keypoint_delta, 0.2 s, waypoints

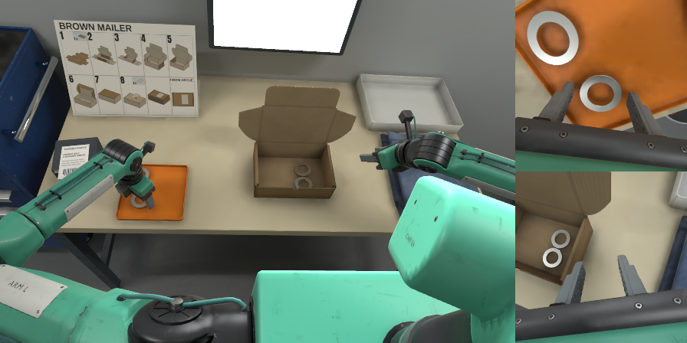R 382 754 561, -29 80 53, 88 0 48, 45. L -270 909 480, 0 100 1, 82 1 -58, 72. Base. Camera 1733, 7 84 54, 100 -8 0

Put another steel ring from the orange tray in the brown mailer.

R500500500 L500505500500499500500499500 B500500500
